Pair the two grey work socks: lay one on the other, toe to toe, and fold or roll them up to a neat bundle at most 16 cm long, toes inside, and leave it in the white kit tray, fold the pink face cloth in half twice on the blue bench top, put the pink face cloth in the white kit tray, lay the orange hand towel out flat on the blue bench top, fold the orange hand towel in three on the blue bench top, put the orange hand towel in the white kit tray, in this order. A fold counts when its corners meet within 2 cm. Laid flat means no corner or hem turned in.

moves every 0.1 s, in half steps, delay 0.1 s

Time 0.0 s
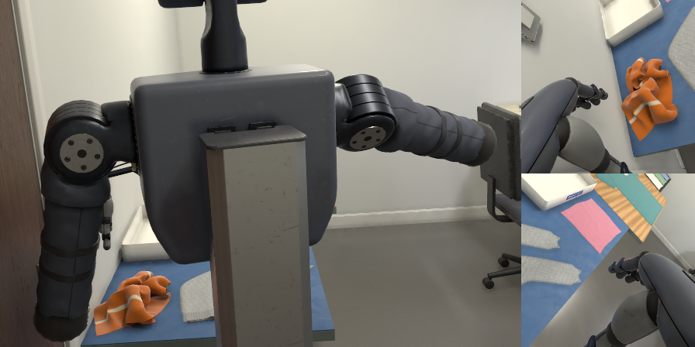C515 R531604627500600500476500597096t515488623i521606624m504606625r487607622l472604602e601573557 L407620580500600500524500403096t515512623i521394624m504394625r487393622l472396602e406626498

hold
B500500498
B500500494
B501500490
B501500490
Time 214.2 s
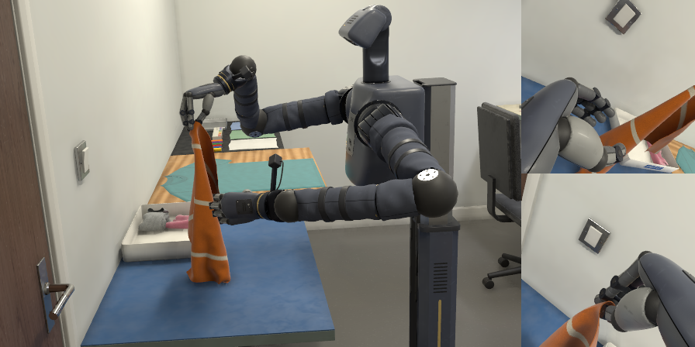C515 R449578669470591473411463474000t514539625i523549625m504549626r487547621l472549609e490593752 L475615621481521596598500519037t515479625i521427626m504427625r488426622l472424609e579595546

hold
hold
hold
hold
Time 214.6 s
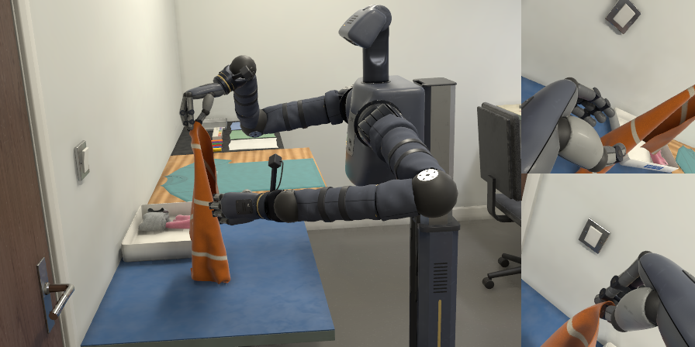C515 R449578669469591473411462474000t514539625i523549625m504549626r487547621l472549609e490593752 L475615621481521596598500519037t515479625i521427626m504427625r488426622l472424609e579595546

hold
hold
hold
hold
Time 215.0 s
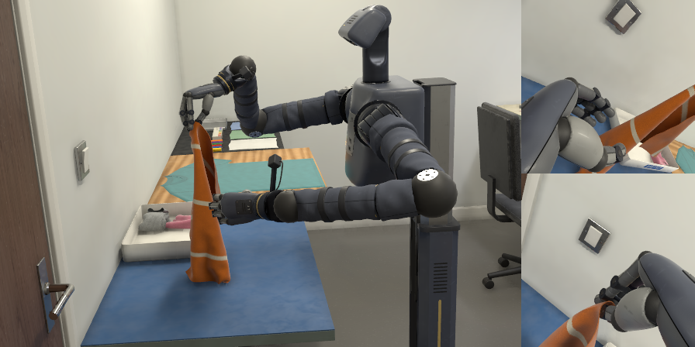C515 R449578669470591473411462474000t514539625i523549625m504549626r487547621l472549609e490593752 L475615621481521596598500519037t515479625i521427626m504427625r488426622l472424609e579595546

hold
hold
hold
hold
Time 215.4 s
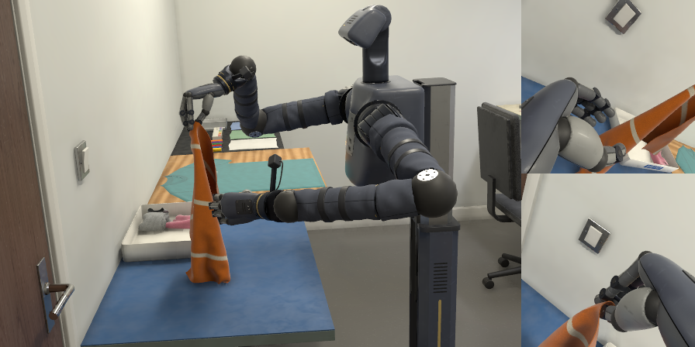C515 R449578669470591473411462474000t514539625i523549625m504549626r487547621l472549609e490593752 L475615621481521596598500519037t515479625i521427626m504427625r488426622l472424609e579595546

hold
hold
hold
hold
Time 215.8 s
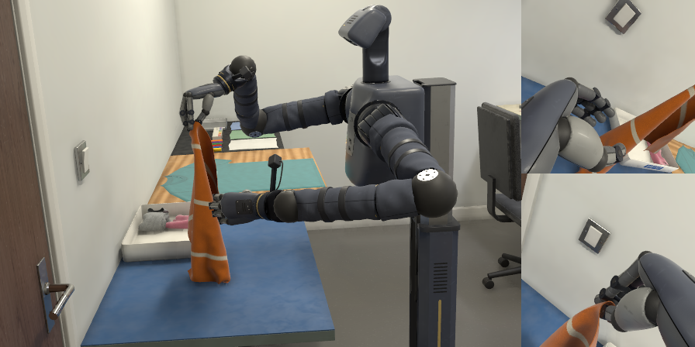C515 R449578669470591473411462474000t514539625i523549625m504549626r487547621l472549609e490593752 L475615621481521596598500519037t515479625i521427626m504427625r488426622l472424609e579595546

hold
hold
hold
hold
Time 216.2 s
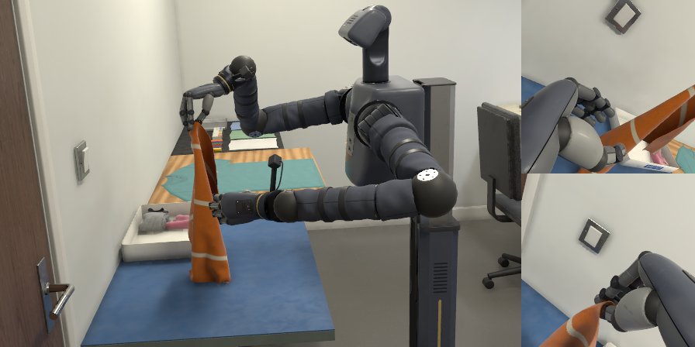C515 R449578669470591473411462474000t514539625i523549625m504549626r487547621l472549609e490593752 L475615621481521596598500519037t515479625i521427626m504427625r488426622l472424609e579595546

hold
hold
hold
hold
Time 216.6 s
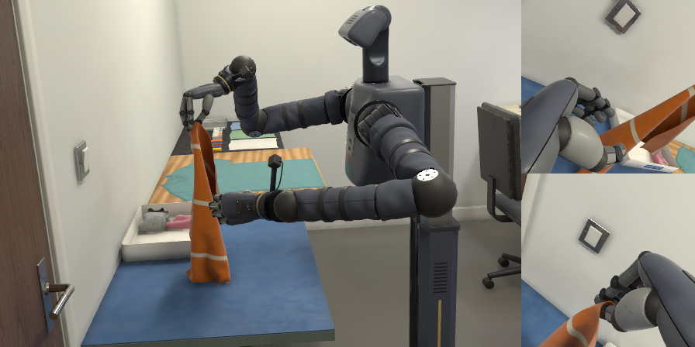C515 R449578669470591473411462474000t514539625i523549625m504549626r487547621l472549609e490593752 L475615621481521596598500519037t515479625i521427626m504427625r488426622l472424609e579595546

hold
hold
hold
hold
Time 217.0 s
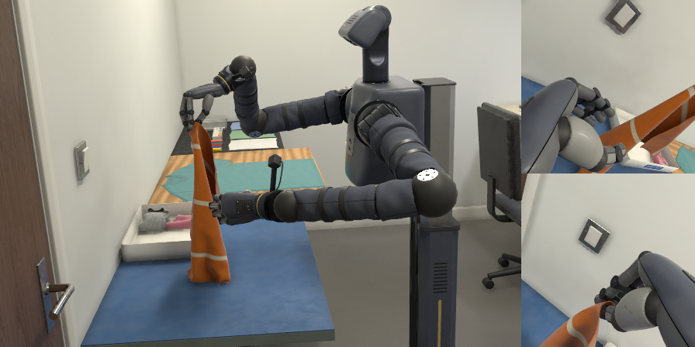C515 R449578669470591473411462474000t514539625i523549625m504549626r487547621l472549609e490593752 L475615621481521596598500519037t515479625i521427626m504427625r488426622l472424609e579595546

hold
hold
hold
hold
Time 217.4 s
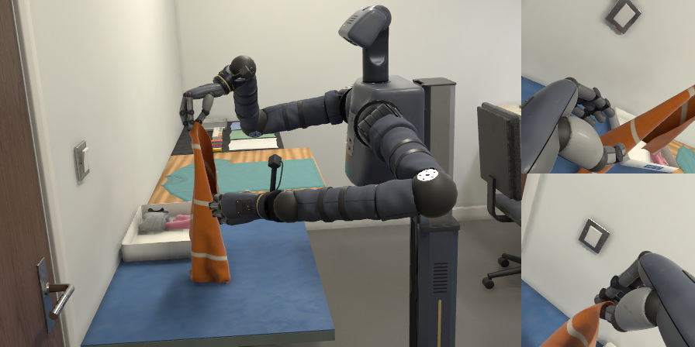C515 R449578669470591473411462474000t514539625i523549625m504549626r487547621l472549609e490593752 L475615621481521596598500519037t515479625i521427626m504427625r488426622l472424609e579595546

hold
hold
hold
hold
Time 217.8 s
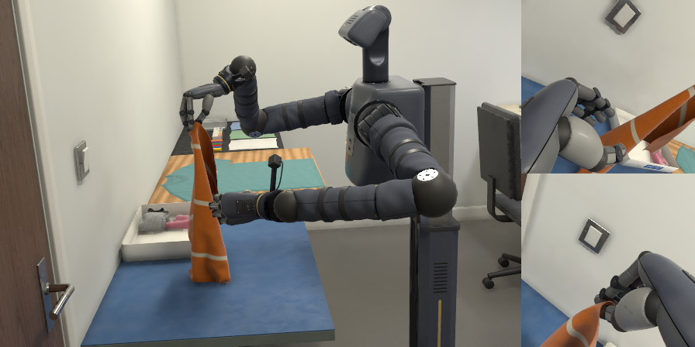C515 R449578669470591473411462474000t514539625i523549625m504549626r487547621l472549609e490593752 L475615621481521596598500519037t515479625i521427626m504427625r488426622l472424609e579595546

hold
hold
hold
hold
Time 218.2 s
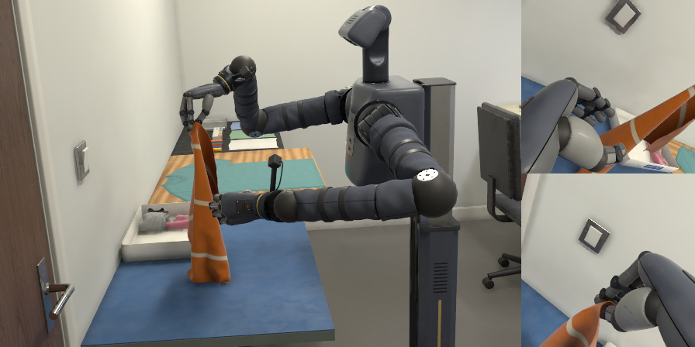C515 R449578669470591473411462474000t514539625i523549625m504549626r487547621l472549609e490593752 L475615621481521596598500519037t515479625i521427626m504427625r488426622l472424609e579595546

hold
hold
hold
hold
hold
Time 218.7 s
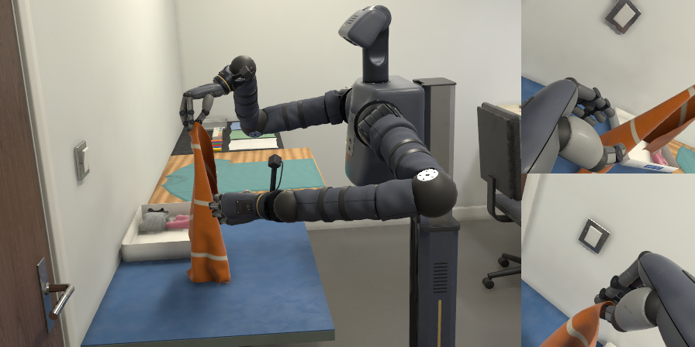C515 R449578669470591473411462474000t514539625i523549625m504549626r487547621l472549609e490593752 L475615621481521596598500519037t515479625i521427626m504427625r488426622l472424609e579595546

hold
hold
hold
hold
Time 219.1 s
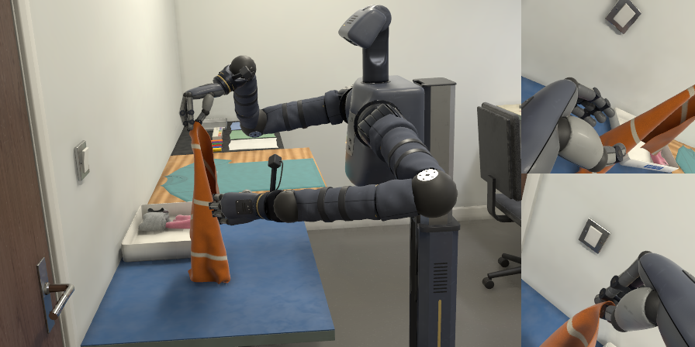C515 R449578669470591473411462474000t514539625i523549625m504549626r487547621l472549609e490593752 L475615621481521596598500519037t515479625i521427626m504427625r488426622l472424609e579595546

hold
hold
hold
hold
hold
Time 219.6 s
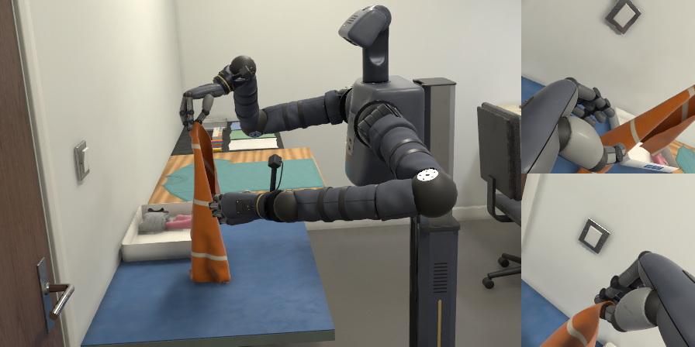C515 R449578669470591473411462474000t514539625i523549625m504549626r487547621l472549609e490593752 L475615621481521596598500519037t515479625i521427626m504427625r488426622l472424609e579595546

hold
hold
hold
hold
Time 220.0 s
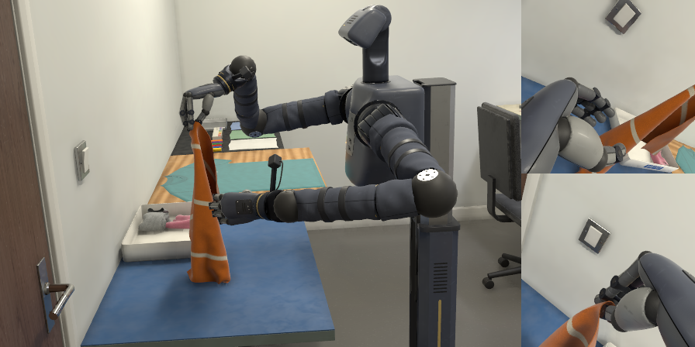C515 R449578669470591473411462474000t514539625i523549625m504549626r487547621l472549609e490593752 L475615621481521596598500519037t515479625i521427626m504427625r488426622l472424609e579595546

hold
hold
hold
hold
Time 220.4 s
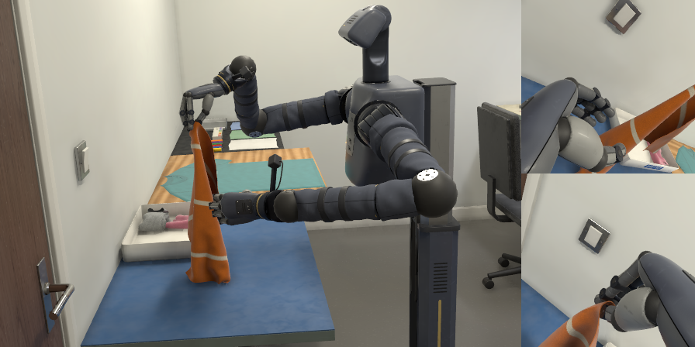C515 R449578669470591473411462474000t514539625i523549625m504549626r487547621l472549609e490593752 L475615621481521596598500519037t515479625i521427626m504427625r488426622l472424609e579595546

hold
hold
hold
hold
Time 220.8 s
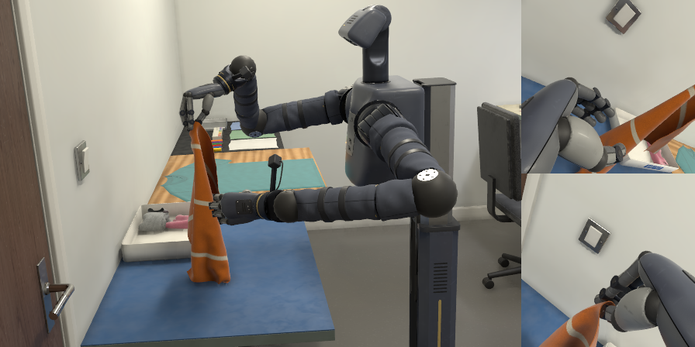C515 R449578669470591473411462474000t514539625i523549625m504549626r487547621l472549609e490593752 L475615621481521596598500519037t515479625i521427626m504427625r488426622l472424609e579595546

hold
hold
hold
hold
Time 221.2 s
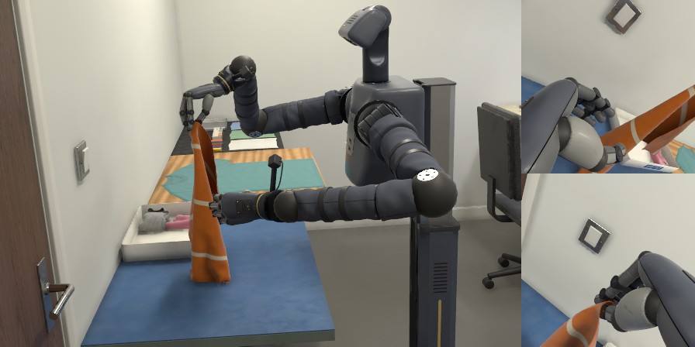C515 R449578669470591473411462474000t514539625i523549625m504549626r487547621l472549609e490593752 L475615621481521596598500519037t515479625i521427626m504427625r488426622l472424609e579595546

hold
hold
hold
L498508520500498500500
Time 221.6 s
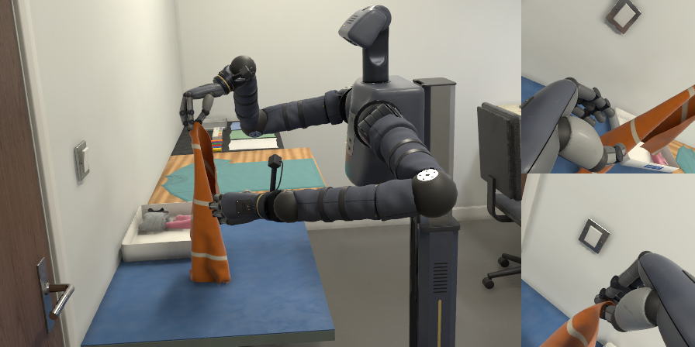C515 R449578669470591473411462474000t514539625i523549625m504549626r487547621l472549609e490593752 L475615621481521596598500519037t515479625i521427626m504427625r488426622l472424609e579595546

L496518539500496500500
L493522547500496500500
L491522551498496499500
L493522552498494499500
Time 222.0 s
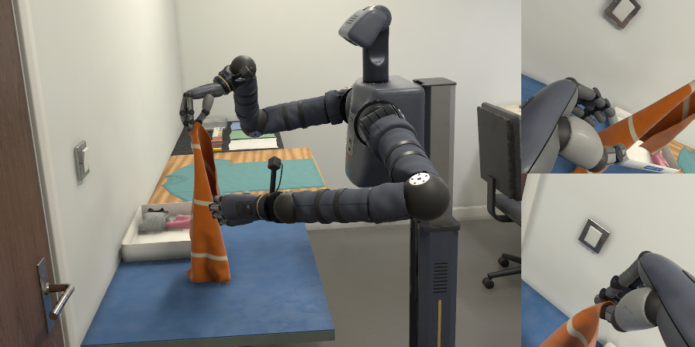C515 R449578669469591473411462474000t514539625i523549625m504549626r487547621l472549609e490593752 L474619629479521596598500521037t515479625i521427626m504427625r488426622l472424609e572598546

L495522548498494499500
L495522548500496500500e457516507
L494522550500496500500e457522510
L494522550498494499500
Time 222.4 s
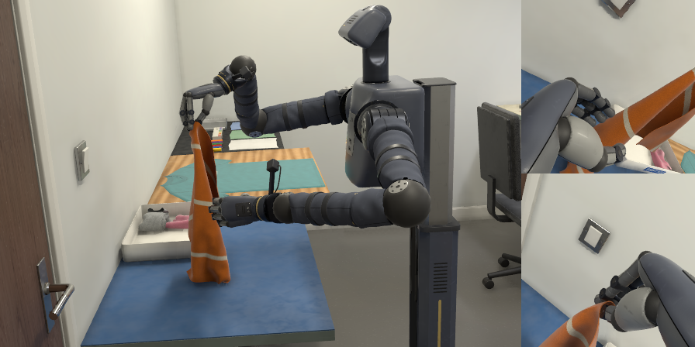C515 R449578669469591473411462474000t514539625i523549625m504549626r487547621l472549609e490593752 L472624640476521595597500525037t515479625i521427626m504427625r488426622l472424609e562602547

L495524548
L497520537497498501500e469524514
L498510520
L501500505500498500500
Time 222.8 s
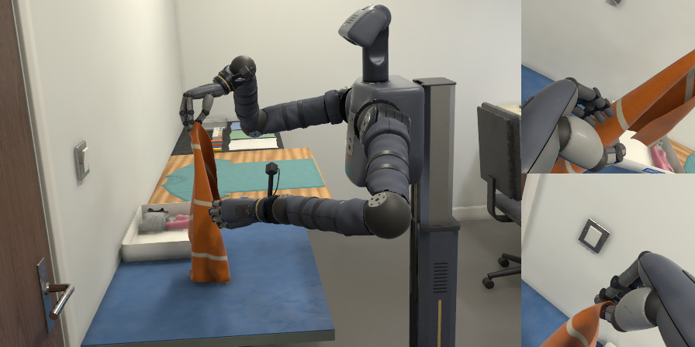C515 R449578669470591473411462474000t514539625i523549625m504549626r487547621l472549609e490593752 L470628649473522594596500528037t515479625i521427626m504427625r488426622l472424609e556607550

L503500499
hold
hold
hold
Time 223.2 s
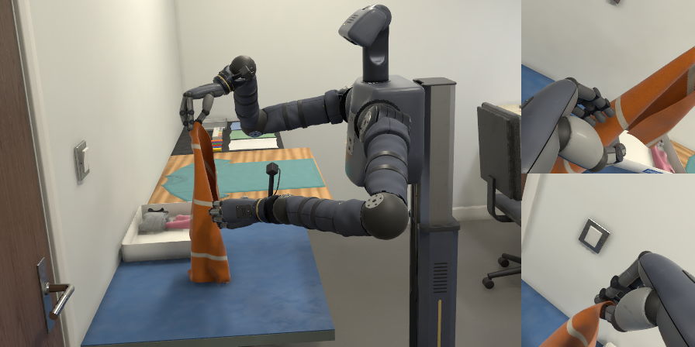C515 R449578669470591473411462474000t514539625i523549625m504549626r487547621l472549609e490593752 L471628649472522594596500528037t515479625i521427626m504427625r488426622l472424609e556607550

hold
hold
L496502500500506500500
L490506501500514500500
